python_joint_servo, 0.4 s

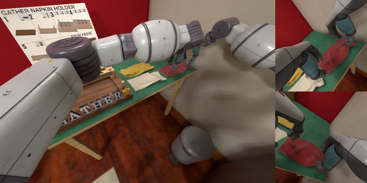R joints 93 70 -48 91 77 -63 4, 807 -515 82, 0 0 -100, 97 22 0, 40, tips 21 27 153, 30 88 154, 6 88 154. L joints 123 -9 -88 76 50 -87 83, 755 -366 83, 0 0 -100, -100 5 0, 41, tips 21 -27 153, 30 -88 155, 6 -88 154. Torso joints 272. Base. Camera 256 -18 458, 65 -15 -75, -23 -97 0
right.servo_j([1.624, 1.219, -0.840, 1.594, 1.346, -1.105, 0.067])
right.gripper.move(0.040)
right.move_thumb(0.021, 0.027, 0.153)
right.move_index(0.030, 0.088, 0.154)
right.move_middle(0.006, 0.088, 0.154)
left.servo_j([2.153, -0.163, -1.535, 1.323, 0.865, -1.510, 1.444])
left.gripper.move(0.041)
left.move_thumb(0.021, -0.027, 0.153)
left.move_index(0.030, -0.088, 0.155)
left.move_middle(0.006, -0.088, 0.154)
torso.move(0.272)
base.move(0.000, 0.000, 0.000)

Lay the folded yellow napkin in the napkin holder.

right.servo_j([1.656, 1.156, -0.851, 1.632, 1.303, -1.143, 0.111])
right.move_thumb(0.022, 0.027, 0.153)
right.move_index(0.030, 0.089, 0.154)
right.move_middle(0.006, 0.087, 0.154)
left.servo_j([2.158, -0.051, -1.531, 1.432, 0.874, -1.542, 1.477])
left.gripper.move(0.040)
left.move_index(0.030, -0.089, 0.155)
left.move_middle(0.006, -0.089, 0.154)
